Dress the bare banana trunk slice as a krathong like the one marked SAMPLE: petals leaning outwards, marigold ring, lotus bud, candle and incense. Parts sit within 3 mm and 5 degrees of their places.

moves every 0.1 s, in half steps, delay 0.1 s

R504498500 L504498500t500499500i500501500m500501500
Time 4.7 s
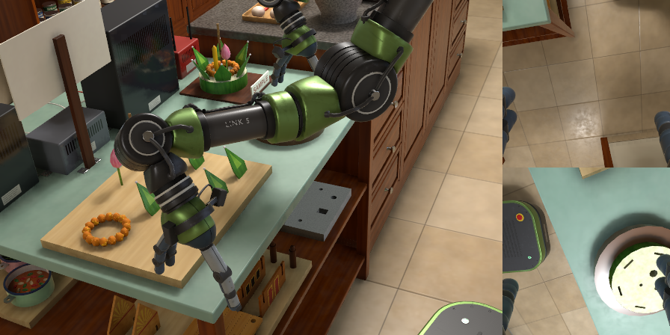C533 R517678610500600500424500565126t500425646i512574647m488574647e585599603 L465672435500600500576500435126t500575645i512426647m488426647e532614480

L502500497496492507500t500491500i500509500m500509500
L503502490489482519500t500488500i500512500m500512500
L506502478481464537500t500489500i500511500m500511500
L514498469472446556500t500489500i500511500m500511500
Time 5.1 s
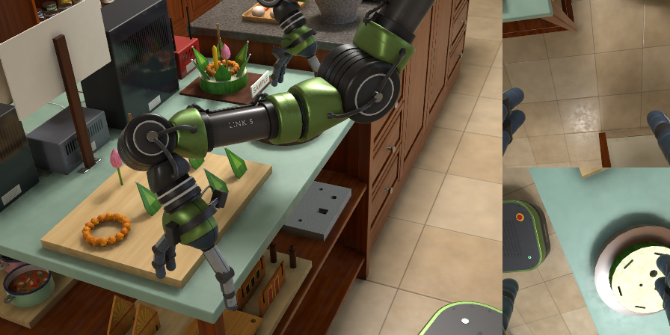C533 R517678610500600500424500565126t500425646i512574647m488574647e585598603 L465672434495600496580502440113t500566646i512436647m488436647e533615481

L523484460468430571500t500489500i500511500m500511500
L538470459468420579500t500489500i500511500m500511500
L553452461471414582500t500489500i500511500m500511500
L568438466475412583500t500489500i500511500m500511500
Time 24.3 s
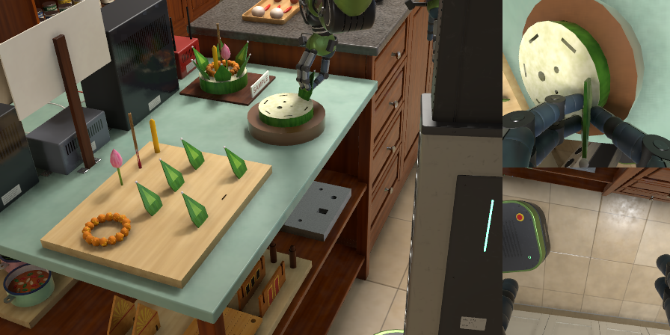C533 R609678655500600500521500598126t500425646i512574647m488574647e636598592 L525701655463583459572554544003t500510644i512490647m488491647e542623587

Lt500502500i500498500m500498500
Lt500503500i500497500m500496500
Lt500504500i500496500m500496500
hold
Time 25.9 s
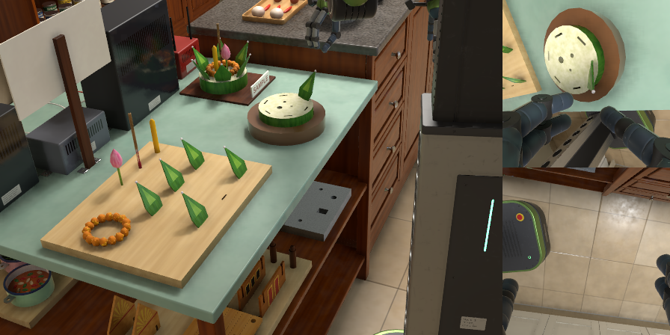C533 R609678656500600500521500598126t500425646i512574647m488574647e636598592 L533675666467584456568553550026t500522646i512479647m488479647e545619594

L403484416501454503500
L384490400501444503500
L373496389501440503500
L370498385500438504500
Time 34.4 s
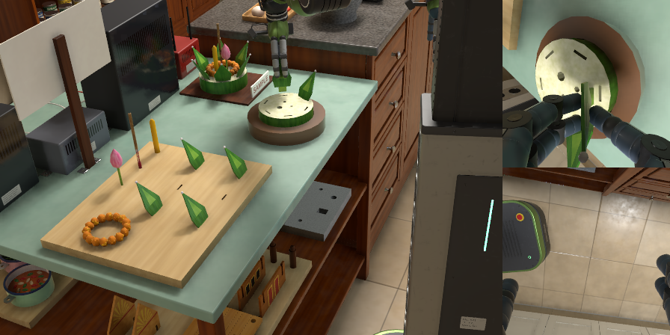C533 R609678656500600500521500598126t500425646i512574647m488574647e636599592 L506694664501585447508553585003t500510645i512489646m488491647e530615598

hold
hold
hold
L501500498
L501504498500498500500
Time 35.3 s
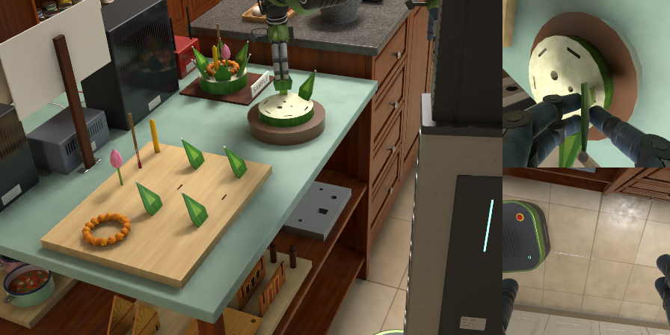C533 R609678656500600500521500598126t500425646i512574647m488574647e636599592 L507697665502585447507553585003t500510645i512489646m488491647e530613600

L502512497
L502510497
L502510497
L502510497
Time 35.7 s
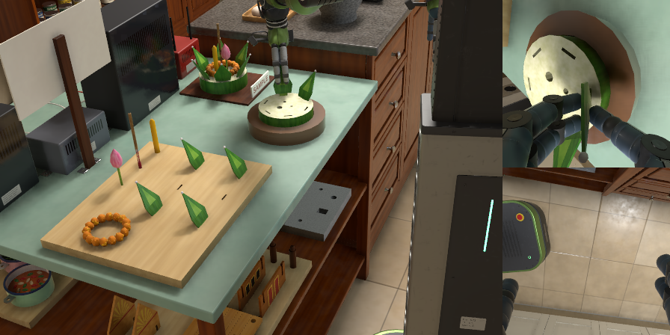C533 R609678656500600500521500598126t500425646i512574647m488574647e636599592 L507699665502585447506553585003t500510645i512489646m488491647e529612601

L502510497
hold
hold
Li500512495m500510496
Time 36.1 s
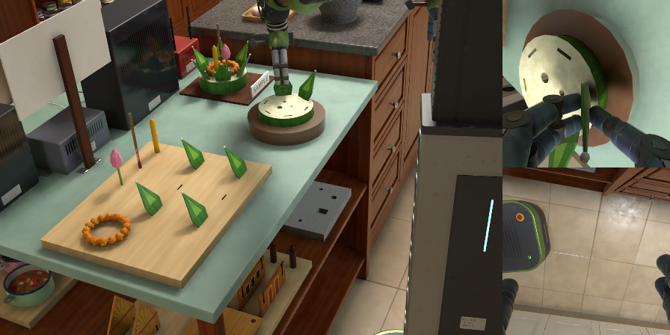C533 R609678655500600500521500598126t500425646i512574647m488574647e636599592 L507701665502585447506553585003t500510645i512489646m488491647e529611602

hold
hold
Lt500494498i500507497m500506498
Lt500499500i500501500m500501500
Lt500501500i500499500m500499500
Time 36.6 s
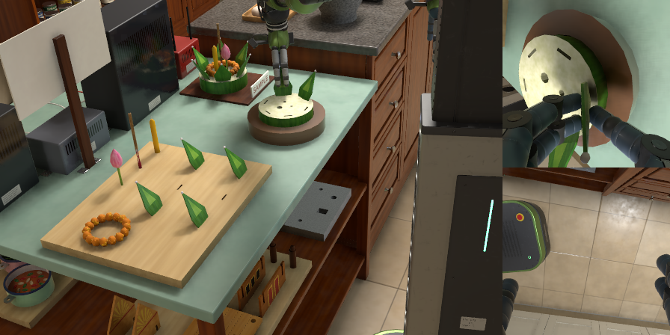C533 R609678655500600500521500598126t500425646i512574647m488574647e636599592 L507701665502585447506553585003t500510645i512489646m488491647e529611603

Lt500503500i500497500m500497500
Lt500504500i500496500m500496500
L500498496t500505500i500495500m500494500
Li500497500
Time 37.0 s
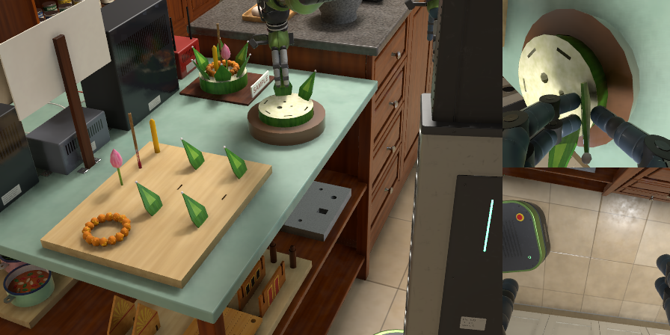C533 R609678656500600500521500598126t500425646i512574647m488574647e636599592 L507701665502585447506553585012t500514645i512485647m488487647e529611602

Li500499500m500497499
Li500501500
hold
L501488503t500506500i500496500m500495500
L501470514
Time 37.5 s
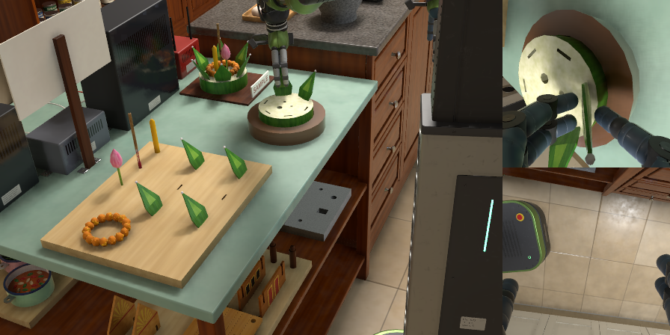C533 R609678655500600500521500598126t500425646i512574647m488574647e636599592 L507701665502585447506553585016t500517645i512484647m488484646e529611602

L500440532
L500406551t500502500
L499382562500498500500i500499500
L500374560502496501500
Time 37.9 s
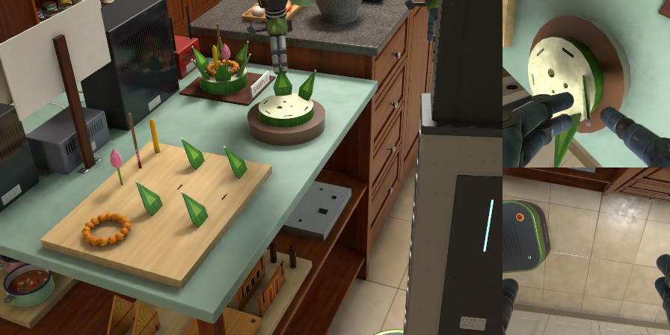C533 R609678655500600500521500598126t500425646i512574647m488574647e636599592 L506691671502585447506553585026t500522645i512480647m488480647e529609605

L498384543500492500500
L494404518499490502500
L483426485499488502500
L465448449499484502500
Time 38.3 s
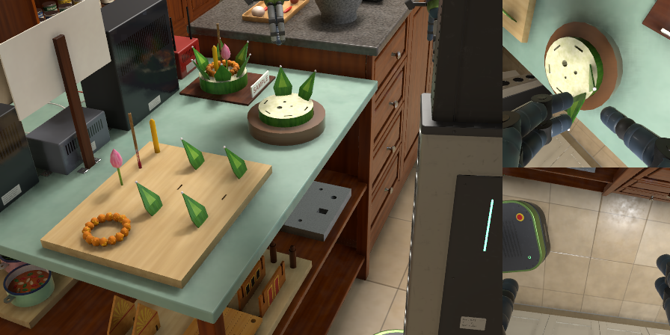C533 R609678656500600500521500598126t500425646i512574647m488574647e636599592 L505673678504585448502552585026t500522645i512479647m488479647e528605609

L443464416501480503500
L423478386500474504500
L409488366499472506500
L403496356497468505500
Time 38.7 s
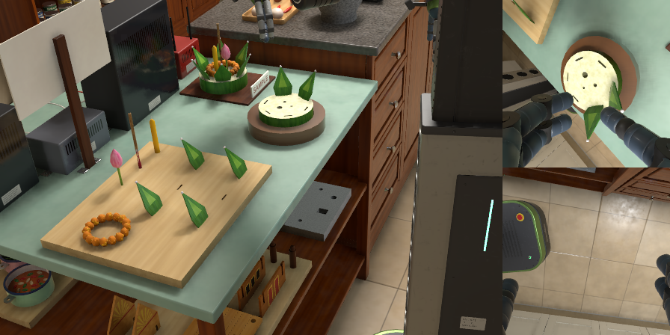C533 R609678655500600500521500598126t500425646i512574647m488574647e636599592 L495667665509586449491551585026t500522645i512479647m488479647e526613600

L402498355497468505500
L403498353497468505500
L402498355497468505500
L402498355497468505500
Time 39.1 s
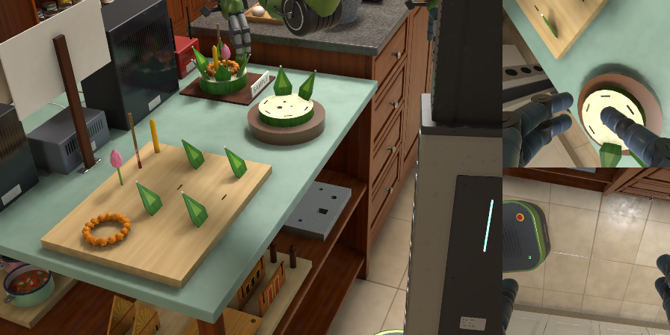C533 R609678655500600500521500598126t500425646i512574647m488574647e636599592 L479667641516586451474551582026t500522645i512479647m488479647e523621584

L402498355497468505500
L402500355497468505500
L402500355497468505500
L402498355497468505500
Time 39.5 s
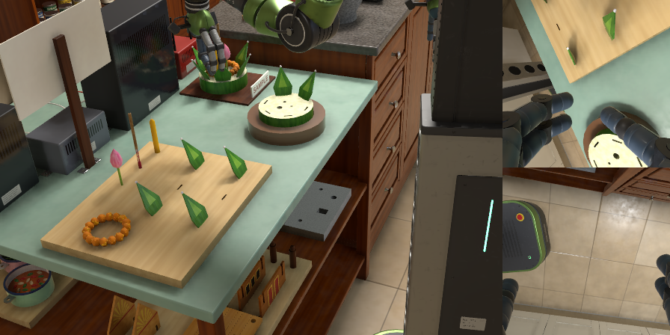C533 R609678655500600500521500598126t500425646i512574647m488574647e636598592 L462667617523586454458551575026t500522645i512479647m488479647e519624573

L402498355495468504500
L402498355495470504500
L402498355495470504500
L400498354497470505500
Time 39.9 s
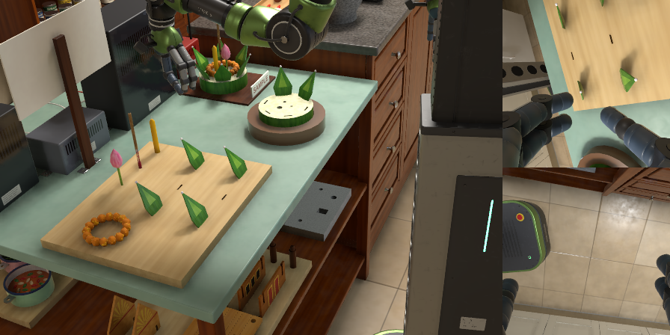C533 R609678655500600500521500598126t500425646i512574647m488574647e636598593 L445667594530585457444552564026t500522645i512479647m488479647e514625565

L402500355496468507500
L403504356494468506500
L411514367495470504500
L425528387495474504500
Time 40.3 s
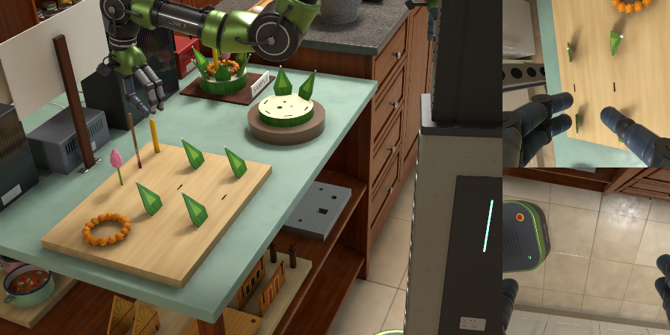C533 R609678655500600500521500598126t500425646i512574647m488574647e636598593 L428668570535585461431552551026t500522645i512479647m488479647e504622559

L444550414498478503500
L463572444498482503500
L480592467498486503500
L492612482498488503500
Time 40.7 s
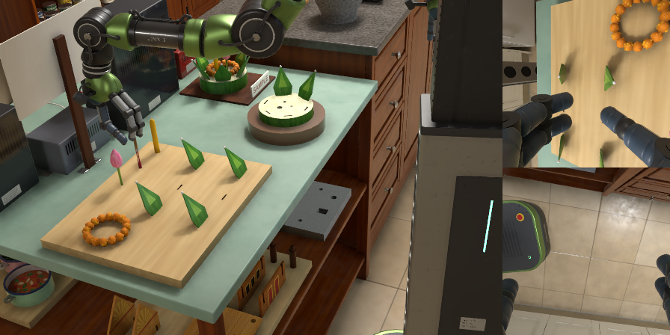C533 R609678655500600500521500598126t500425646i512574647m488574647e636598593 L418679556540585465424552540026t500522645i512479647m488479647e495616554

L501614491498492503500
L507598492
L507568495
L507538495
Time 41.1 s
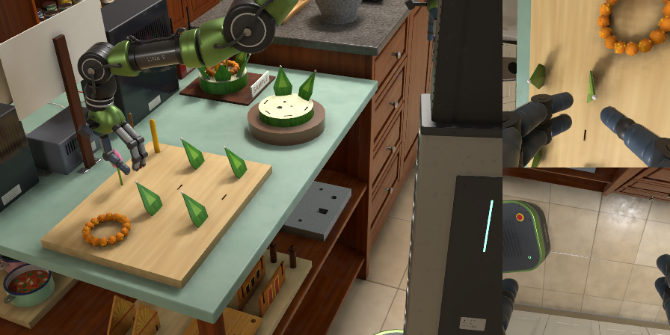C533 R609678655500600500521500598126t500425646i512574647m488574647e636598593 L418695555541585466423552537026t500522645i512479647m488479647e492614554

hold
hold
hold
hold
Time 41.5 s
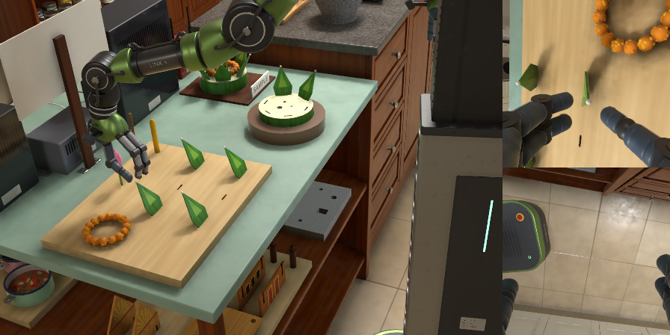C533 R609678655500600500521500598126t500425646i512574647m488574647e636598593 L419698554540585466422551537026t500522645i512479647m488479647e491614554

hold
hold
L501498498
L500498500
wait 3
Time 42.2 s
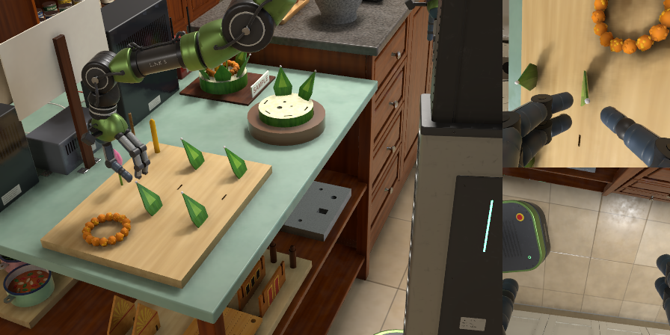C533 R609678655500600500521500598126t500425646i512574647m488574647e636598593 L418698555540585466422551537026t500522645i512479647m488479647e491614554

L509512492t500497500i500504500m500503500
L518530485t500495500i500505500m500505500
L529548478
L532558472t500498499i500502499m500502499
L531556474t500494498i500505498m500505498
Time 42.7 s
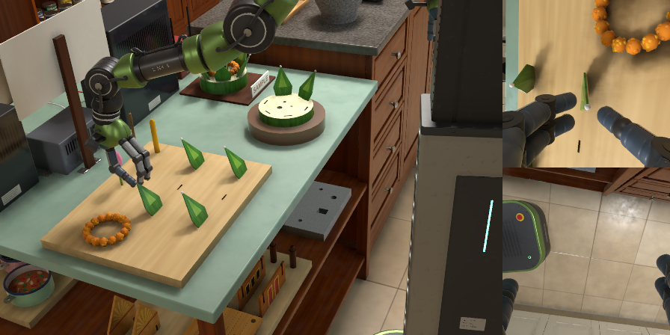C533 R609678655500600500521500598126t500425646i512574647m488574647e636598593 L420702553540585466422551537018t500518645i512483647m488483647e492614553

L526548478t500498499i500502499m500502499
L517530487t500494498i500505499m500504499
Lt500492497i500507498m500506498
Lt500491497i500507498m500507498
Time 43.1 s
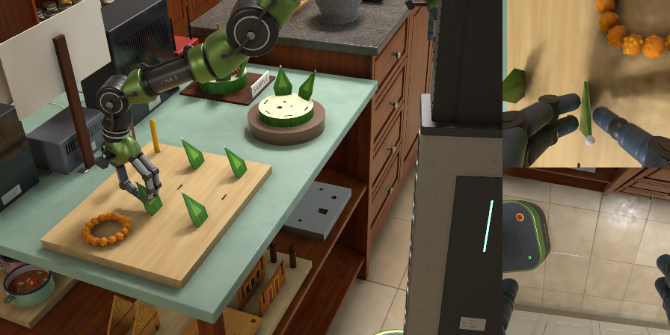C533 R609678655500600500521500598126t500425646i512574647m488574647e636598593 L425711550540585466422551537011t500515644i512486645m488486645e493615552

Lt500502503i500499502m500499502
L502498497t500504502i500498501m500497501
Lt500499500i500502500m500501500
Lt500490496i500509497m500508497
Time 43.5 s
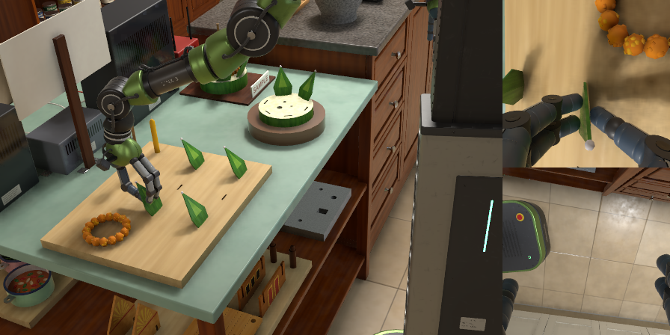C533 R609678655500600500521500598126t500425646i512574647m488574647e636598593 L425712550540585466422551537008t500513645i512488646m488487646e493615552

Lt500489495i500509497m500509497
Lt500503501i500498501m500497501
Lt500499500i500502499m500501500
Lt500494498i500505498m500504499
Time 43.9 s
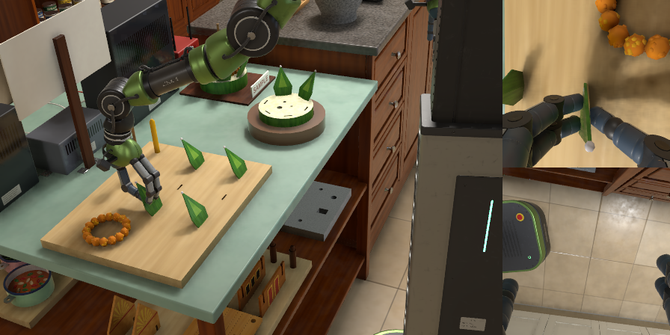C533 R609678655500600500521500598126t500425646i512574647m488574647e636598593 L425712549540585466422551537004t500511644i512490646m488489645e493615552

Lt500490496i500508497m500507498
L501490498
L501482498t500491496i500509497m500507497
L503472499
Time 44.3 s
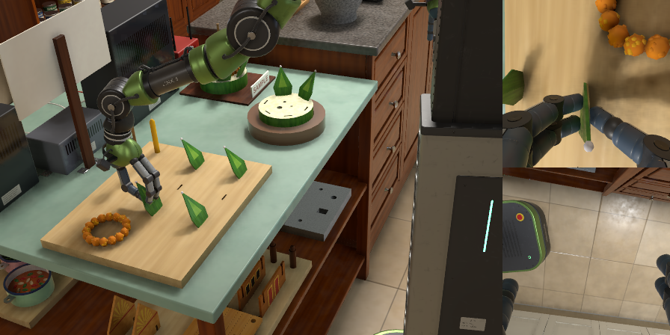C533 R609678655500600500521500598126t500425646i512574647m488574647e636598593 L425711549540585466422551537003t500510644i512490646m488489646e493615552

L504466498
L504464498
L502468497
L502478497
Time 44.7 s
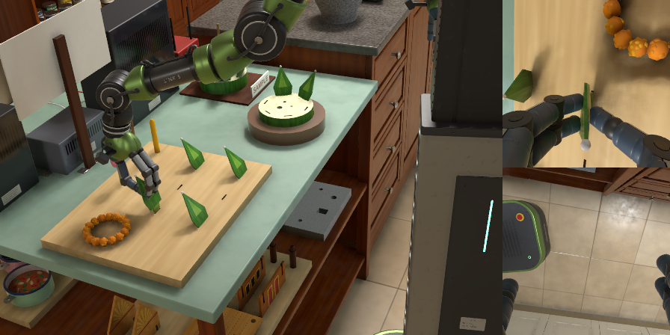C533 R609678655500600500521500598126t500425646i512574647m488574647e636598593 L425706549539585466422551537003t500510644i512490646m488490645e497618551

hold
hold
hold
L510484506500502500500
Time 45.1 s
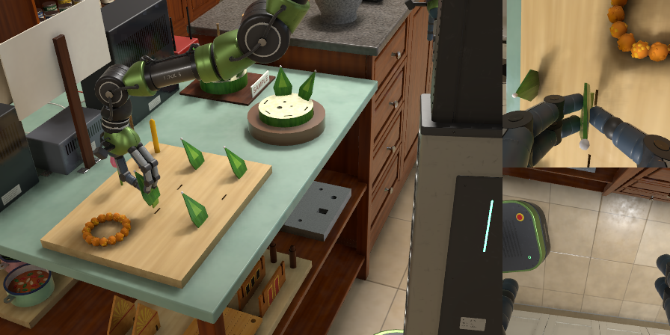C533 R609678655500600500521500598126t500425646i512574647m488574647e636598593 L425704549540585466422551537003t500510644i512490646m488490645e498619551

L520472517500504500500
L545458538500518500500
L571452557499536497500
L590448573496560495500
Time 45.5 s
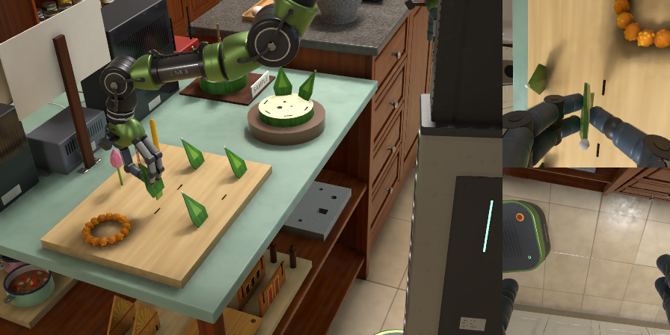C533 R609678655500600500521500598126t500425646i512574647m488574647e636598593 L429700553537585464424551541003t500510644i512490646m488490645e503621552

L599450581494580494500
L603454585495594493500
L606458585495600493500
L606464585497602494500
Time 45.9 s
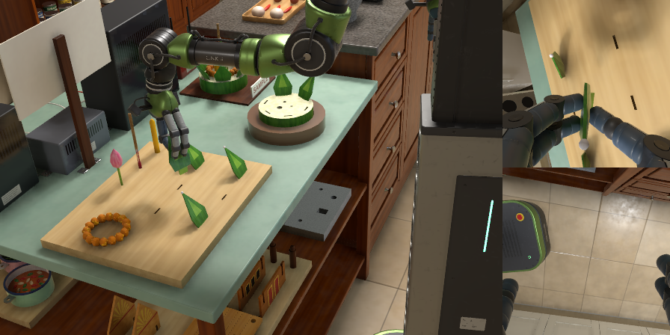C533 R609678655500600500521500598126t500425646i512574647m488574647e636598593 L445692567519583448451554568003t500510644i512490646m488490645e521629554

L607470583497602494500
L608478586497602494500
L609484584498602496500
L609490584498602496500
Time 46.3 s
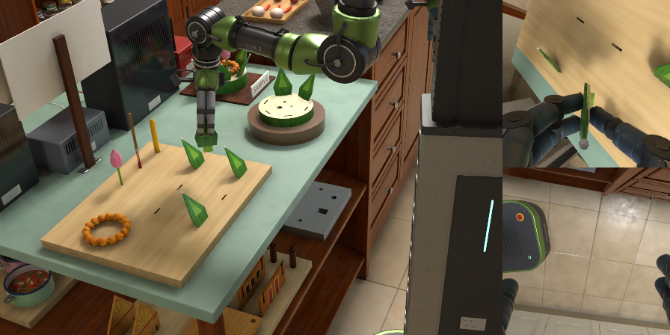C533 R609678655500600500521500598126t500425646i512574647m488574647e636598593 L461687581489582444498557582003t500510644i512490646m488490645e538632550

L609496584499602497500
L607498583500602496500
L606500580500604496500
L606502580502604497500
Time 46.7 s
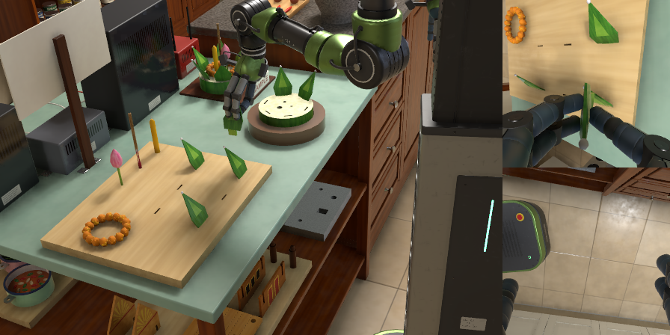C533 R609678655500600500521500598126t500425646i512574647m488574647e636598593 L480686597457582461550557565003t500510644i512490646m488490645e551633541

L606502580502604497500
L604504579504604498500
L603506581505604496500
L602508580505604496500
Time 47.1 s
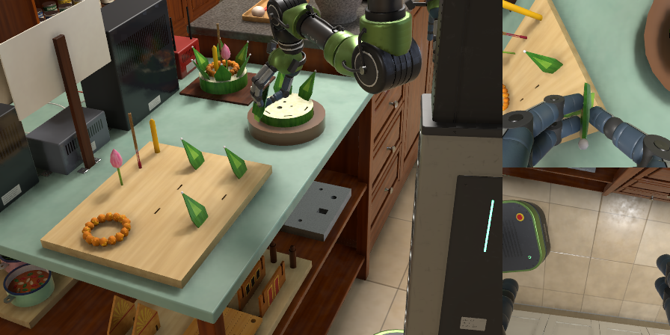C533 R609678655500600500521500598126t500425646i512574647m488574647e635598593 L497686611444582493579556526003t500510644i512490646m488490645e554632533

L602508580505604496500
L602512580506600494500
L600516579506594494500t500492497i500510496m500506498
L591520574505572496500
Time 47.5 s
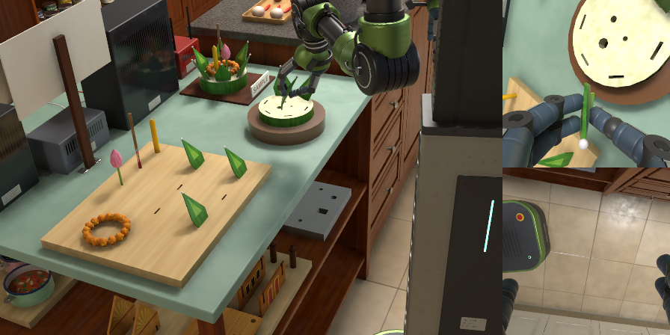C533 R609678655500600500521500598126t500425646i512574647m488574647e635598593 L512688623449583522583554485003t500510644i512490646m488490645e552632531

L580526565505550496500
L556530547504526498500
L535532527501512498500
L518524513
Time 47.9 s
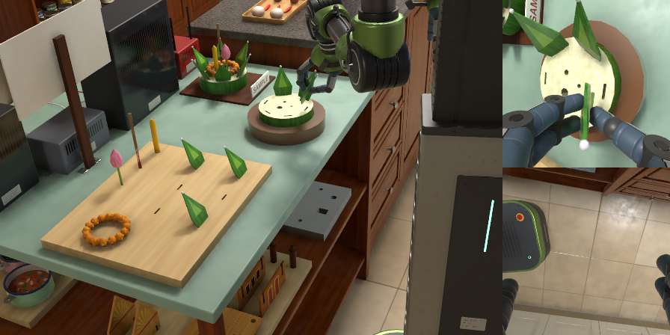C533 R609678655500600500521500598126t500425646i512574647m488574647e635598593 L524693634459583537576553464003t500510644i512490646m488489645e550632534

hold
hold
L502500497
hold
hold
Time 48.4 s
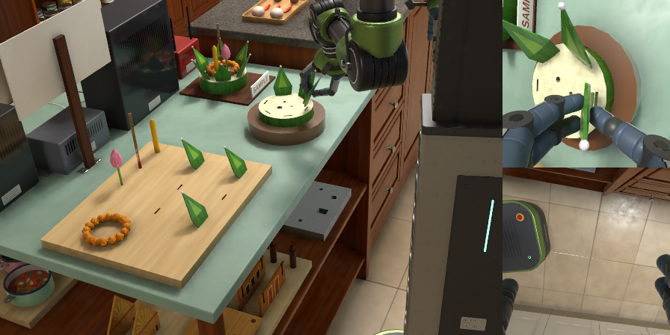C533 R609678655500600500521500598126t500425646i512574647m488574647e635598593 L526695635460584537576553463003t500510644i512490646m488489645e549633536

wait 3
L502498497
hold
hold
L501500498
L499504497502498501500
L499510497
L500512496
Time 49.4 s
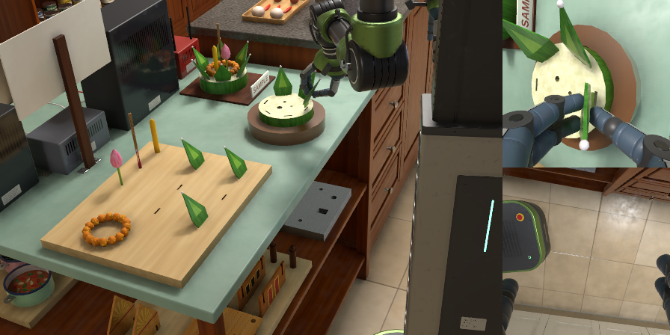C533 R609678655500600500521500598126t500425646i512574647m488574647e635598593 L526696635459584537576553463003t500510644i512490646m488489645e549633536

L502512497
L501512498
L501512498
L501512498
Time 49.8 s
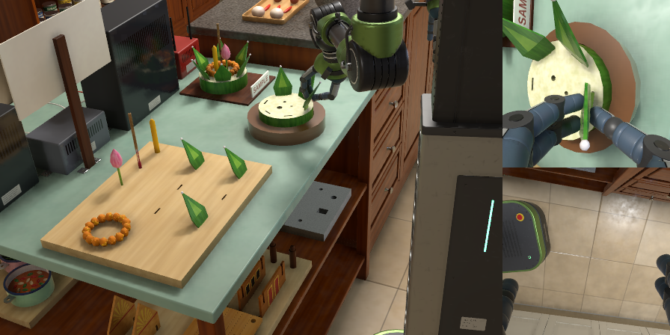C533 R609678655500600500521500598126t500425646i512574647m488574647e635598593 L526698635459583537576554464003t500510644i512490646m488489645e549633536

L501512498
L501512498
L502510497
L502506497
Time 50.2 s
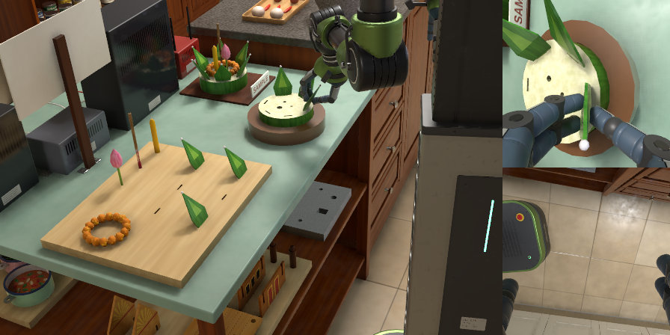C533 R609678655500600500521500598126t500425646i512574647m488574647e635598593 L525700635459583537576554464003t500510644i512490646m488489645e549633536

hold
hold
hold
Lt500495498i500505498m500504499
Lt500499500i500501500m500501500
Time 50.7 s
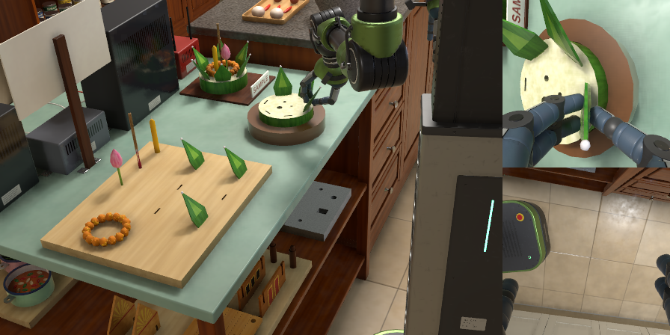C533 R609678655500600500521500598126t500425646i512574647m488574647e635598593 L526701635459583537576554464003t500510644i512490646m488489645e549633536

Lt500501500i500499500m500499500
Lt500503500i500497500m500497500
hold
hold
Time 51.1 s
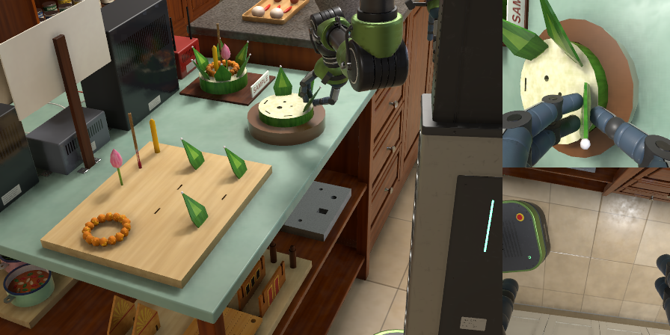C533 R609678655500600500521500598126t500425646i512574647m488574647e635598593 L526701635459583537576554464007t500512644i512488646m488487646e549633536

Lt500502500i500497500
Lt500503501m500499500
L506490494t500508501i500493500m500493500
L515472486i500493500
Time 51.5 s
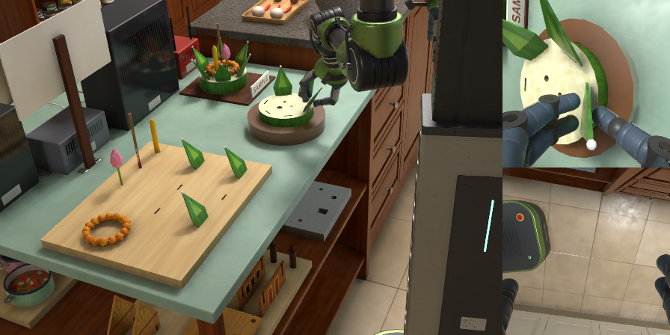C533 R609678655500600500521500598126t500425646i512574647m488574647e635598593 L526701635459583537576554464012t500515644i512485646m488486646e549633536

L519456476t500506501m500494501
L515448470502502501500
L500456468503508502500
L478474471506522506500
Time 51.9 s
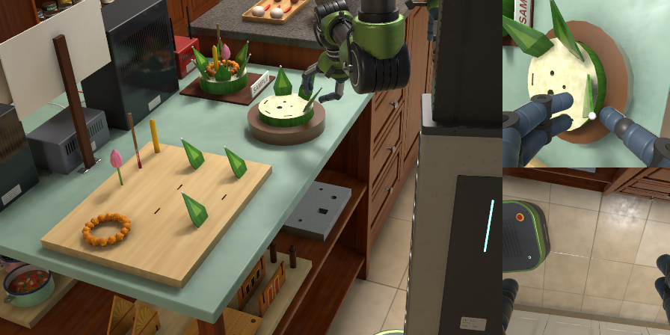C533 R609678655500600500521500598126t500425646i512574647m488574647e635598593 L528694632459583538576554464025t500522645i512479646m488479647e549632532

L455496474507542511500
L437514477511566518500
L427526478512588523500
L421528473510602527500
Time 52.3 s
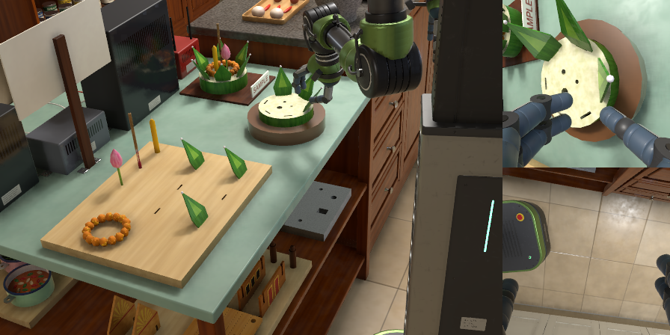C533 R609678655500600500521500598126t500425646i512574647m488574647e635598593 L520694628466578552561560448026t500522646i512479646m488479647e553631526

L419524464506610529500
L418518457501614531500
L420512451496616530500
L423508446491616527500
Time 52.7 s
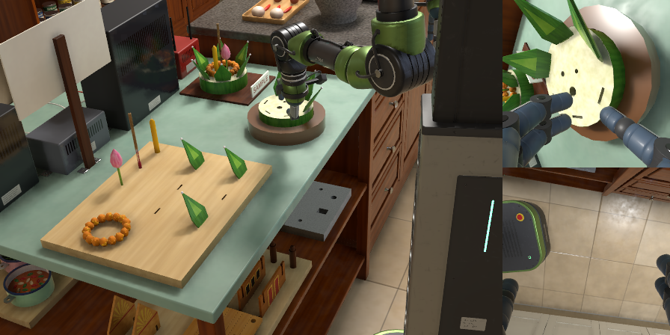C533 R609678655500600500521500598126t500425646i512574647m488574647e635598593 L507698623494573568510569428026t500522646i512479646m488479647e559631528

L425502442485614526500
L426496441481614524500
L429492440476614521500
L431490439473614519500
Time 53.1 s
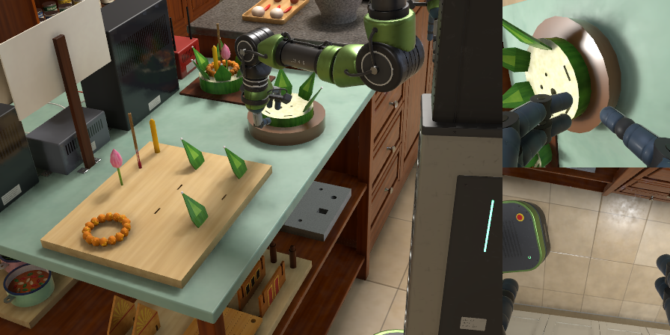C533 R609678655500600500521500598126t500425646i512574647m488574647e636598593 L495698614526579556453561436026t500522646i512479646m488479647e556632538

L433490440468614516500
L435488441464614514500
L435488444460612509500
L437486445458612505500
